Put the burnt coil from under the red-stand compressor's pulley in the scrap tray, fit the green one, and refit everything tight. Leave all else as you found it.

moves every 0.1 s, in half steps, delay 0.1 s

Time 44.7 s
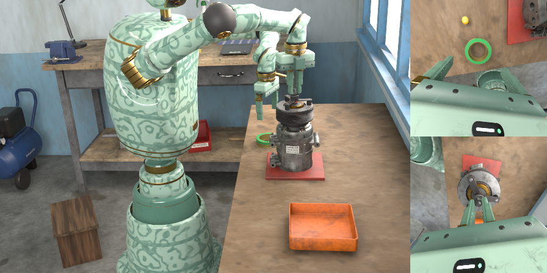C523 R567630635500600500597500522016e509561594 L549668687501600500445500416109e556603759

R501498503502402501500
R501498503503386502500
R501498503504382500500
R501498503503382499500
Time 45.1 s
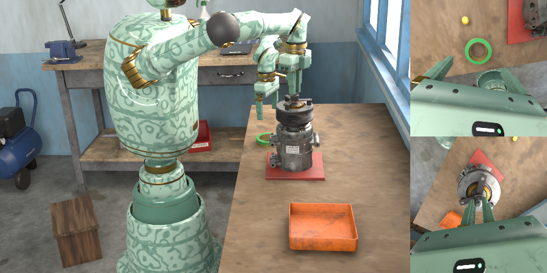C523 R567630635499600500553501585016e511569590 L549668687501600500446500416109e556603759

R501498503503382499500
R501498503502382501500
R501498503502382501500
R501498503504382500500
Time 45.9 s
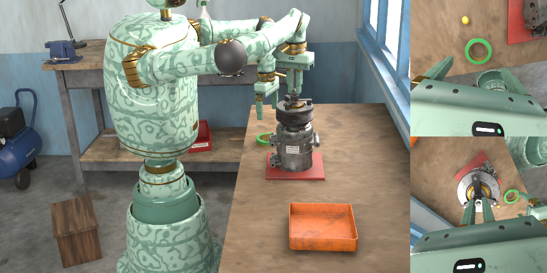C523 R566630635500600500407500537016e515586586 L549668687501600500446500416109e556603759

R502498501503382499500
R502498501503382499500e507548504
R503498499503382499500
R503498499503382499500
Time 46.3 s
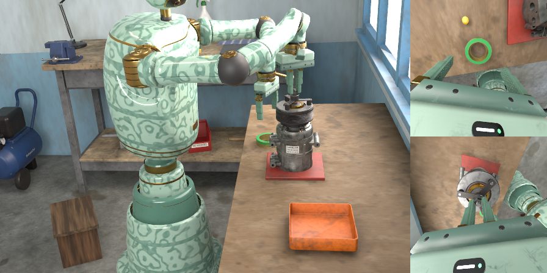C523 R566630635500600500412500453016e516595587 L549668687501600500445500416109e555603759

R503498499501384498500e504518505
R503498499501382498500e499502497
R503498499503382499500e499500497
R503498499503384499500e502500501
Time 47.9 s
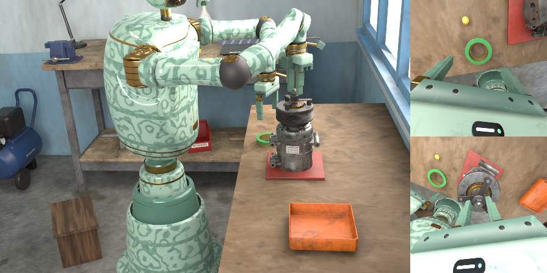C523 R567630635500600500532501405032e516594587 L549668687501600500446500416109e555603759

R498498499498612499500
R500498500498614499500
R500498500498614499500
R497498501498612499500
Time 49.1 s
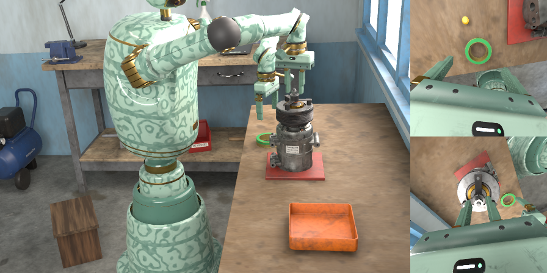C523 R567629635500600499422501563032e511568590 L549668687501600500446500416109e555603759

R499498502500614500500
R499498502500614500500e496482511
R498498499498612499500e501496505
R498498499498612499500e502500501
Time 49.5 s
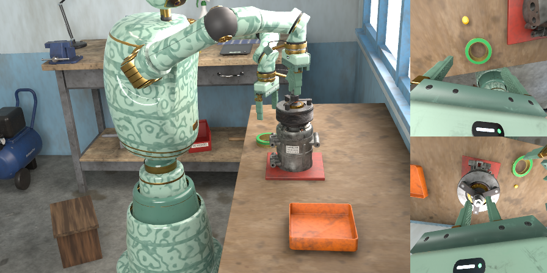C523 R567629635500600500498500600032e510563593 L549668687501600500446500416109e556603759

R499498502498612499500e499502497
R499500502498614499500e501504498
R499500502498614499500e502502501
R499498502498612499500e500500500
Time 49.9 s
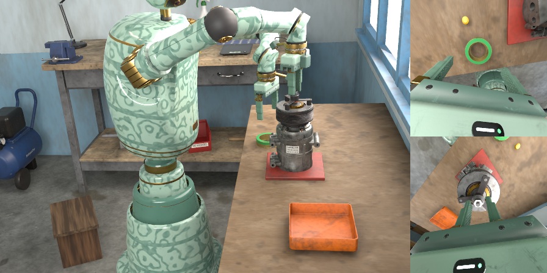C523 R567629635500600500574500567032e510564593 L549668687501600500446500416109e555603759

R500498500498606499476
R498498499500566500500
R501498503
hold
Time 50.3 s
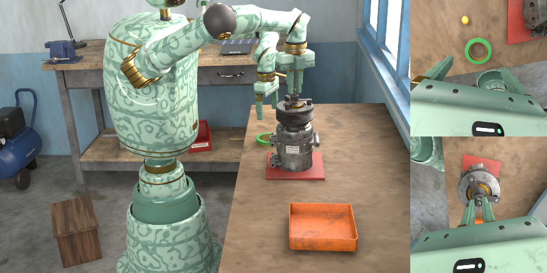C523 R567629635499600500597501523016e509562594 L549668687501600500445500416109e555603759

hold
hold
R501498503500452500500
R501498503502402501500
R501496503503384502500
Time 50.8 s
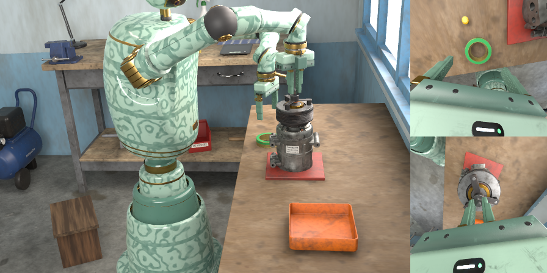C523 R567629635500600499584501555016e510565592 L549668687501600500445500416109e555603759

R501496503504384500500
R501496503503382499500
R501496503503382499500
R501496503502384501500
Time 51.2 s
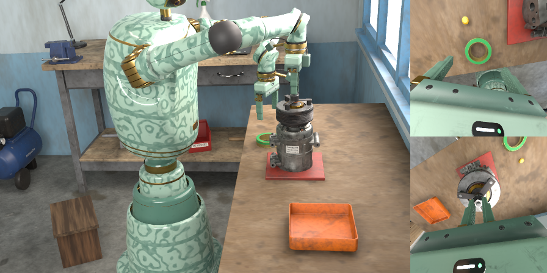C523 R567629635500600499512501599016e512574588 L549668687501600500446500416109e555603759

R501496503502384501500
R501496503503382499500
R502496501503382499500
R502496501503382499500
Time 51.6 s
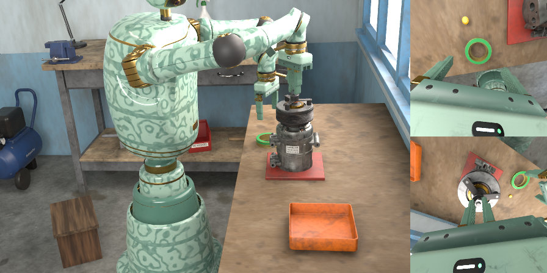C523 R566629635500600499432500573016e514582586 L549668687501600500446500416109e555603759

R502496501503382499500
R502496501503382499500
R502496501503382499500
R502496501503384499500e507546504
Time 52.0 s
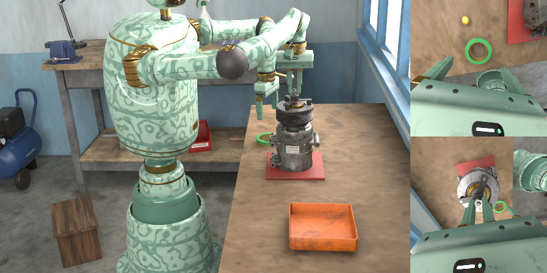C523 R566629635500600500400500495016e515591586 L549668687501600500446500416109e555603759

R502496501501382498500
R502496501501382498500e504528505
R503496499503382499500e504512505
R503496499503382499500e502504501
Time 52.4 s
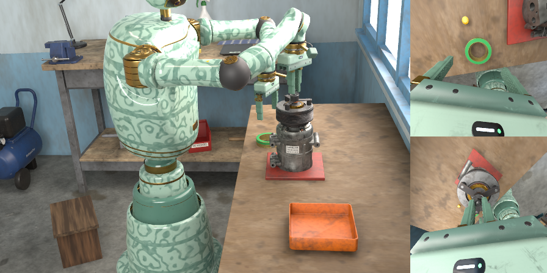C523 R566629635500600500440500420016e517597587 L549668687501600500446500416109e555603759

R503496499501382498500e500500500
R503498499501384498500e500500500
R503498499503384499500e502500501
R503498499502384501500e500500500
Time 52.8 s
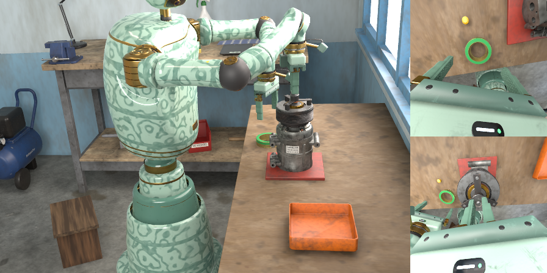C523 R566629635500600500522500403016e517597587 L549668687501600500446500416109e555603759

R502498501503390499500e502500501
R502498501501430498500
hold
hold
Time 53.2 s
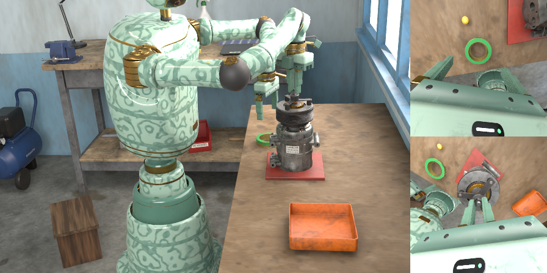C523 R566629635500600500568500426016e517597588 L549668687501600500446500416109e555603759

hold
R502498501500506500516
R502498501500520500500
R500498500501556498500
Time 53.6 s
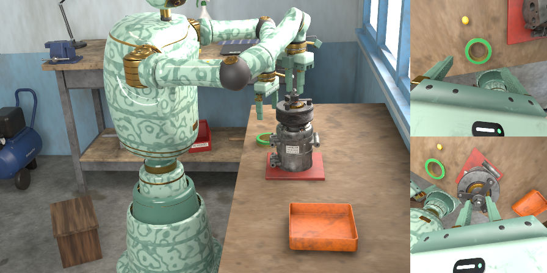C523 R567629635499600500562500422032e517596588 L549668687501600500446500416109e555603759

R498498499499594497500
R498498499498610499500
R499498502500612500500
R500498500500612500500
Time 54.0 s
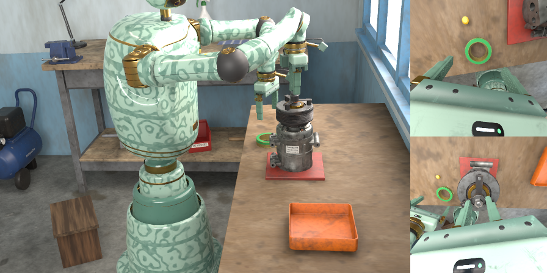C523 R567629635500600500490500401032e515588586 L549668687501600500446500416109e555603759

R498498499498612499500
R498498499498614499500
R497498501498614499500
R499500502498612499500
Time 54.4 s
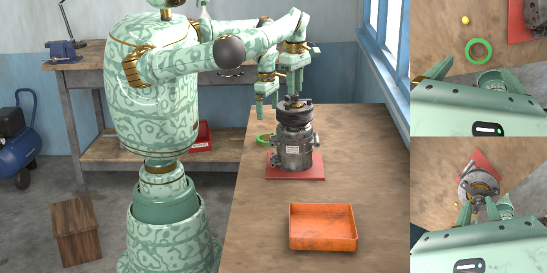C523 R567629635500600500418500443032e513579586 L549668687501600500446500416109e555603759

R500500500500612500500
R498498499500612500500
R497498501498612499500
R499498502498614499500
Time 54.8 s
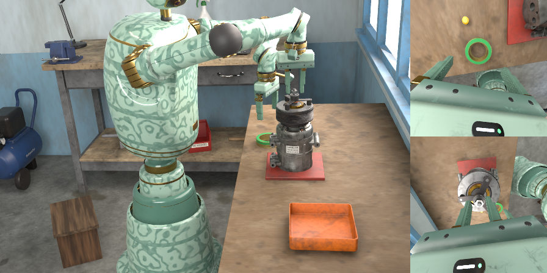C523 R567629635500600500403500525032e511571589 L549668687501600500446500416109e555603759

R500498500498614499500
R497498501498612499500e490458522
R497498501498612499500e493470517
R500498500500614500500e500492507
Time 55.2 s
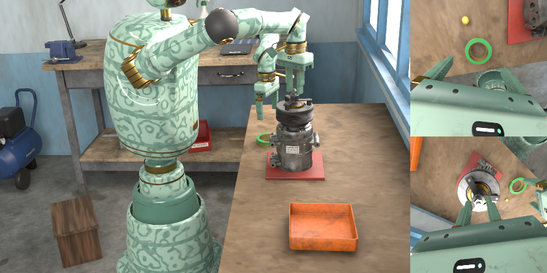C523 R567629635500600499456501590032e510563592 L549668687501600500446500416109e555603759

R500498500500612500500e502502501
R500500500498612499500e502502501
R499498502498614499500e500500500
R497498501498614499500e502500501
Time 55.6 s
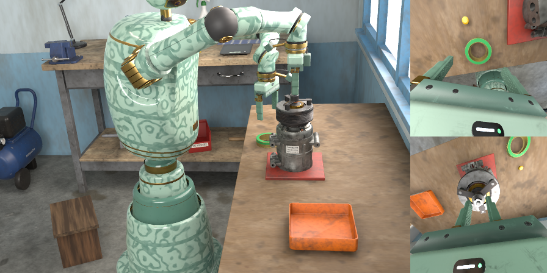C523 R567629635500600500539500592032e510564593 L549668687501600500445500416109e556603759

R497498501498612499500e500500500
R500498500498612499500e498494503
R500500500498606499476
R499498502500566500500
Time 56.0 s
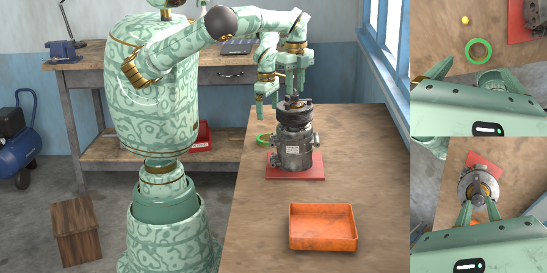C523 R567629635500600500595500532026e509562594 L549668687501600500446500416109e555603759

R497498501500522500500
hold
hold
hold
R501498503500450500500
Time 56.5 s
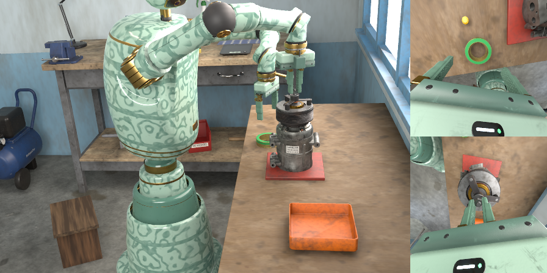C523 R567629635499600500598501522016e509561595 L549668687501600500445500416109e555603759

R501496503502402501500
R501496503504386500500
R501496503504382500500
R501496503503382499500
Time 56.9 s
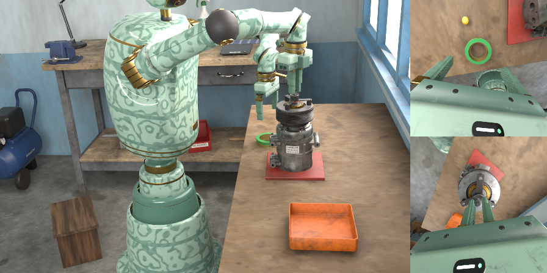C523 R567629635499600500562501578016e511569590 L549668687501600500446500416109e555603759

R501496503503382499500
R501496503502382501500
R501496503502382501500
R501494503503382499500
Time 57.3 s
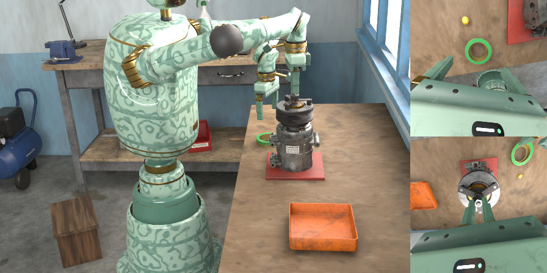C523 R567629635500600499480501598016e513577587 L549668687501600500446500416109e555603759

R501494503503382499500
R502494501504382500500
R502494501503382499500
R502494501503384499500
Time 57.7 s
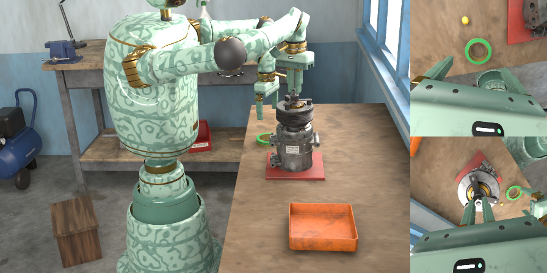C523 R566629635500600500412500547016e515586586 L549668687501600500446500416109e555603759

R502494501503382499500
R502494501503382499500
R502494501501384498500e508544507
R502494501501382498500e508534509
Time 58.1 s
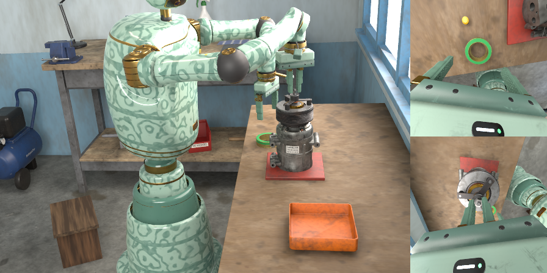C523 R566629635500600500407500463016e516594587 L549668687501600500446500416109e555603759

R504494500503382499500e504516505
R503494499503382499500e502502501
R503494499503384499500e500500500
R503494499501382498500e500498500
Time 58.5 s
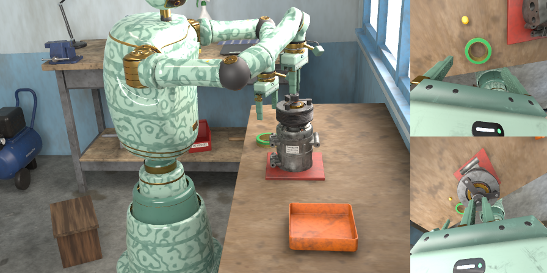C523 R566629635500600500469500405016e517597587 L549668687501600500445500416109e555603759

R503492499501382498500e500500500
R502490501502382501500e502494504
R502490501502392501500e498488499
R502490501501432498500e498490499
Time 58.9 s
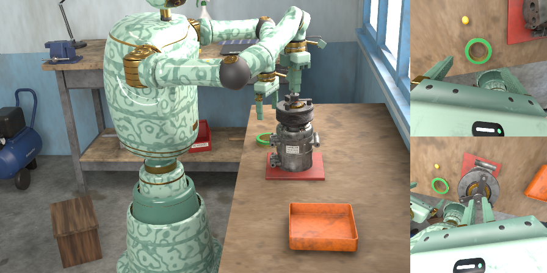C523 R566628635499600500552501415016e517595588 L549668687501600500446500416109e555603759

R500494500501474498500e498496496
hold
hold
R502488501
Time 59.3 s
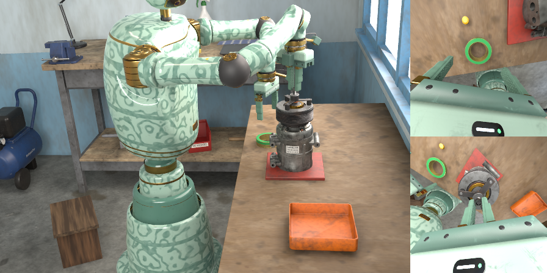C523 R566627635499600501568501427016e516594587 L549668687501600500446500416109e556603759

R501478498
R498466483498506499500
R493462464500514500500
R488476433500520500500
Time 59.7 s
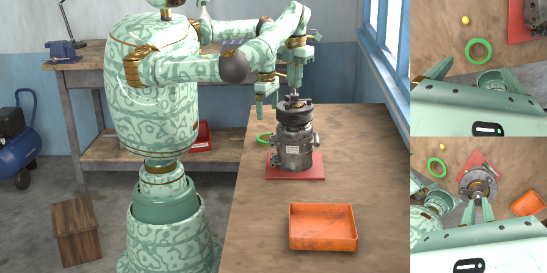C523 R566622632500600500566500425016e515589585 L549668688501600500446500416109e555603759

R482496407500524500500
R481510397500526500500
R481520397500526500500
R483536405499526502500
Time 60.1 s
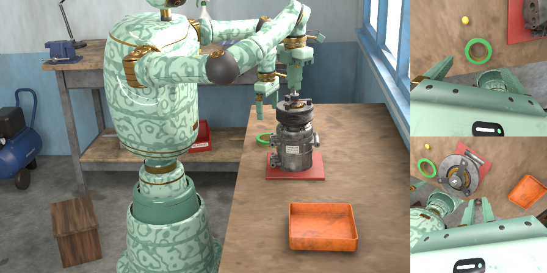C523 R562622612500600501551501414016e504591571 L549668687501600500446500416109e555603759

R485556418499526502500
R489576436498526499500
R490590453498526499500
R492598465500524500500
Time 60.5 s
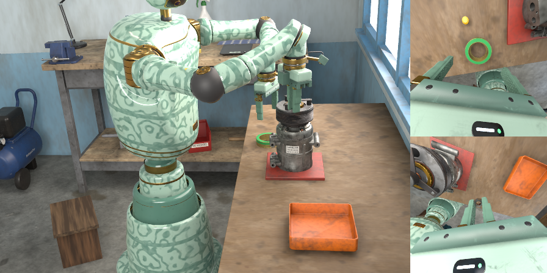C523 R559636596500600500533500405016e496602563 L549668687501600500446500416109e555603759

R495602472500524500500
R494602474500526500500
R494600474498526499500
R494600474498526499500
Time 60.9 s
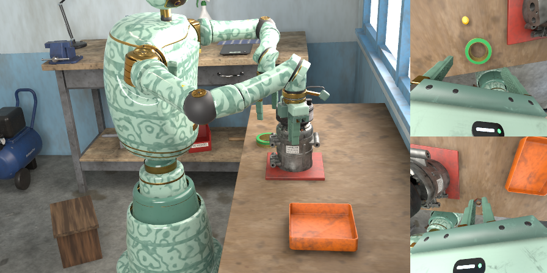C523 R558659589499600501514501401016e492615562 L549668687501600500446500416109e555603759

R495602476501526498500
R496602479501526498500
R496600484498524499500
R496586491498520499500
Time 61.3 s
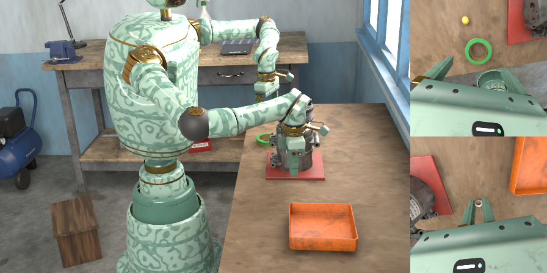C523 R557682583500600501494500400016e488626563 L549668687501600500446500416109e555603759

R498568496501514498500
R500546500501508498500
R500526500
R499510502
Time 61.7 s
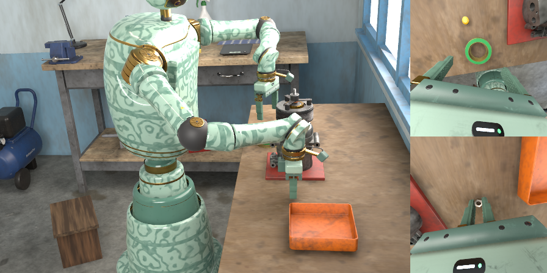C523 R557695582500600500485501401016e487631565 L549668687501600500446500416109e555603759

R499502502
hold
hold
R500500500500500500514
hold
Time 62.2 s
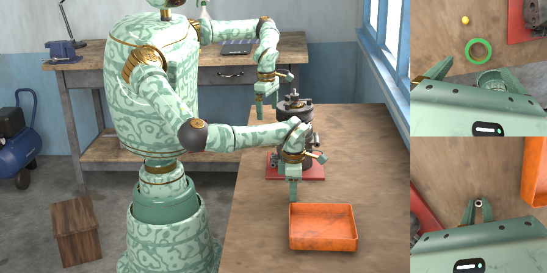C523 R557696583500600500485500401016e487631565 L549668687501600500446500416109e556603759

hold
hold
R498482499
R498456499
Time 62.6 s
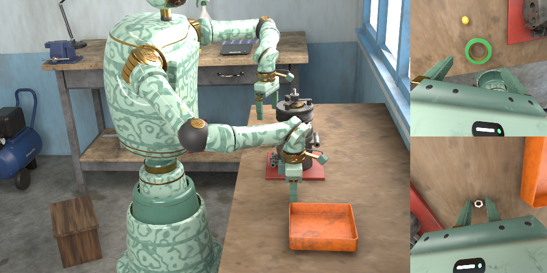C523 R557696583500600500485500401030e487631565 L549668687501600500446500416109e556603759

R500428504500508500516
R501408510500520500500
R503398515499526502500
R503396523499528502500
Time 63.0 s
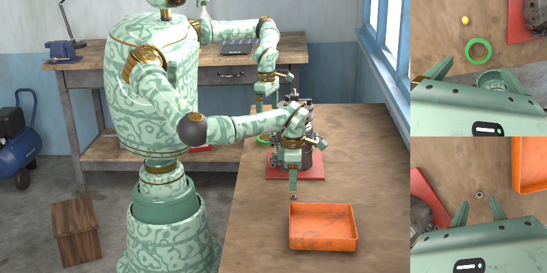C523 R557679584501600500475500403046e488622562 L549668687501600500446500416109e555603759

R503396527500528500500
R503394527500528500500
R503396527499528502500
R503396527499528502500
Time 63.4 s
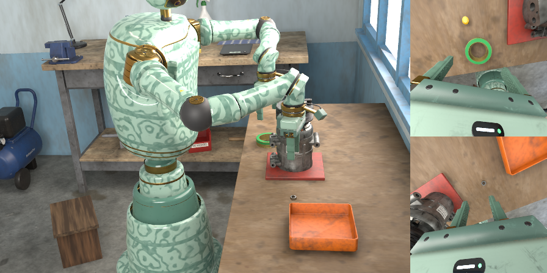C523 R558656589501600500455500411046e493609561 L549668687501600500446500416109e556603759

R505398528500528500500
R504398533500528500500
R506406545501528503500
R511418562499528502500
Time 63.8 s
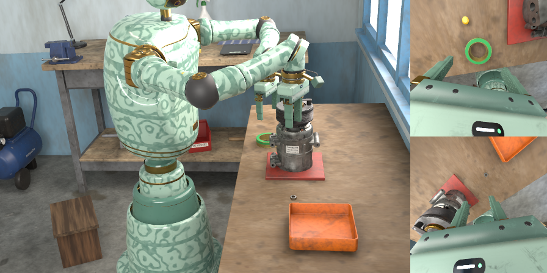C523 R559634596501600500437500422046e498593565 L549668687501600500446500416109e556603759

R514442580500526500500
R515466594500528500500
R517486600500528500500
R519500603500528500500
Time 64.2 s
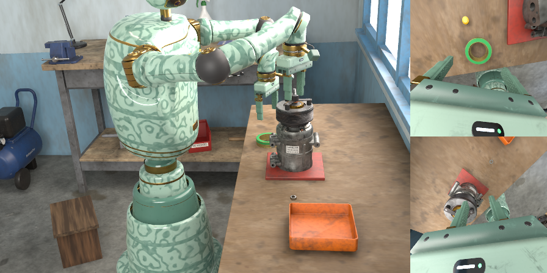C523 R563623615500600500422500437046e507583576 L549668687501600500446500416109e556603759

R516506597501524498500
R511506580501520498500
R508502551501514498500
R503500523
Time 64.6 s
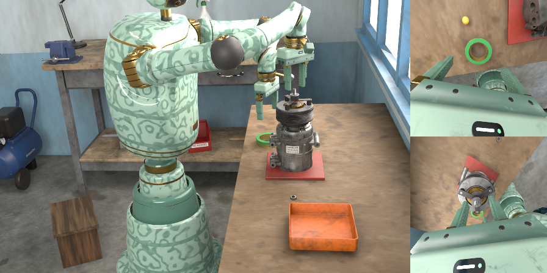C523 R567624634500600500413500452046e514581587 L549668687501600500446500416109e556603759

R500500504
hold
R498500499500500500500
hold
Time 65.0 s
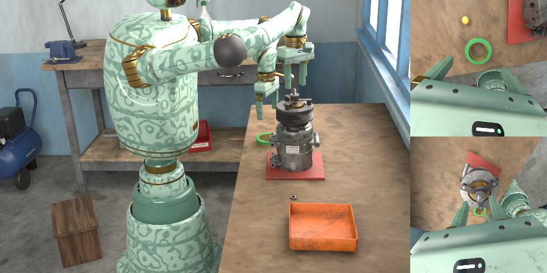C523 R567625635500600500412500453046e514581587 L549668687501600500446500416109e556603759

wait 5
R497498501
hold
hold
R500498500
hold
R498502499
R497520498
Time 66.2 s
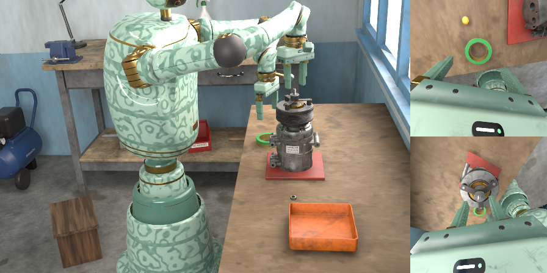C523 R567625635500600500412500453046e514581587 L549668687501600500446500416109e556603759

R498538496
R498534496
R498520499
hold
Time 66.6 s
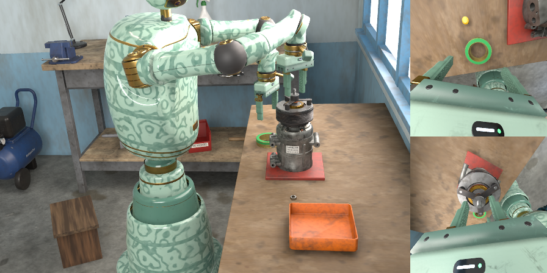C523 R567631634500600500412500453046e514585586 L549668687501600500446500416109e556603759

hold
R498500499500500500471
hold
hold
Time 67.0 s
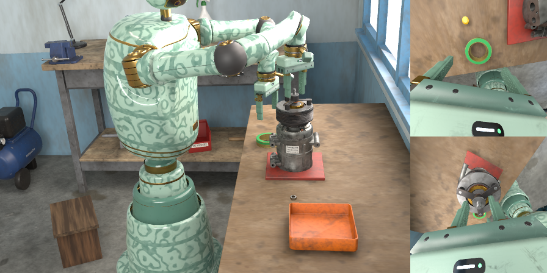C523 R567632634500600500412500453028e514585585 L549668687501600500446500416109e556603759

hold
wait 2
R500472500
R501446498
R502442485500508500500
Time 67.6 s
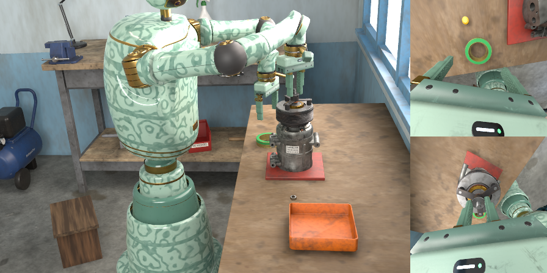C523 R567628634500600500412500453027e514582586 L549668687501600500446500416109e556603759

R504454465500514500500
R508476433500520500500
R513498406500526500500
R512512394500528500500
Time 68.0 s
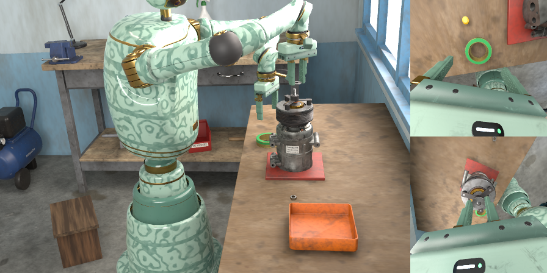C523 R568620624500600500407500464027e509579581 L549668687501600500446500416109e555603759

R511520396499526502500
R512538408497526501500
R511558421498526499500 L501492498499500502460
R508580438500526500500 L503462488499500502460
